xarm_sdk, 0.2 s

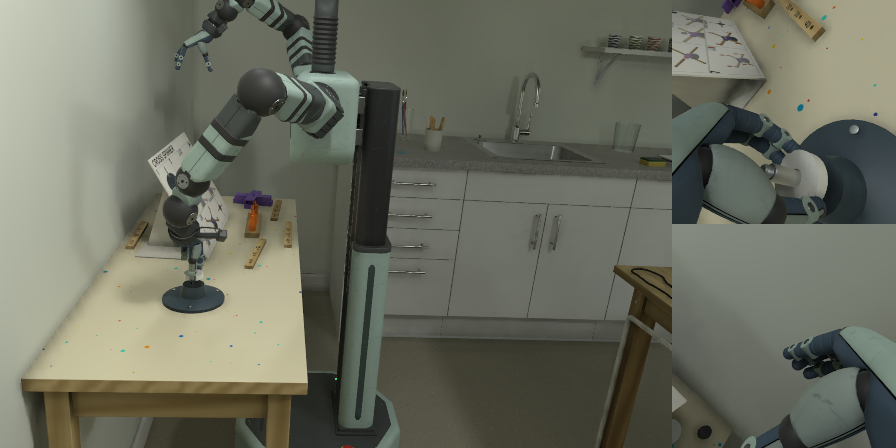R 434 -319 465, 0 0 -100, 100 0 0, 81, tips 13 -10 103, 18 89 104, 3 90 105, -11 90 102. L 336 352 68, -1 0 -100, -1 100 0, 33, tips 12 -13 104, 20 -59 105, 5 -59 105, -9 -36 47. Base. Camera 148 1633 620, -9 -95 -31, -99 7 7
right.set_servo_cartesian([433.8, -319.0, 465.2, -179.9, 0.0, 90.0])
right.set_gripper_position(850)
right.move_thumb(12.5, -10.3, 103.3)
right.move_index(17.8, 89.0, 104.3)
right.move_middle(3.3, 89.6, 105.3)
right.move_ring(-10.5, 89.9, 102.2)
left.set_servo_cartesian([335.8, 352.2, 67.8, 179.9, -0.6, -179.3])
left.set_gripper_position(353)
left.move_thumb(12.3, -13.2, 104.4)
left.move_index(20.2, -59.2, 104.9)
left.move_middle(5.1, -59.2, 104.7)
left.move_ring(-8.5, -35.9, 47.2)
base.move(0.0, 0.0, 0.0)

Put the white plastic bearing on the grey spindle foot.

right.set_servo_cartesian([433.4, -319.4, 465.2, -179.9, -0.1, 90.0])
left.set_servo_cartesian([336.1, 351.6, 54.2, 179.9, -0.5, -179.3])
left.set_gripper_position(195)
left.move_thumb(13.3, -28.6, 101.9)
left.move_index(19.7, -53.5, 103.9)
left.move_middle(5.1, -52.8, 103.0)
left.move_ring(-8.5, -36.0, 47.8)
base.move(-0.1, -0.1, 0.0)
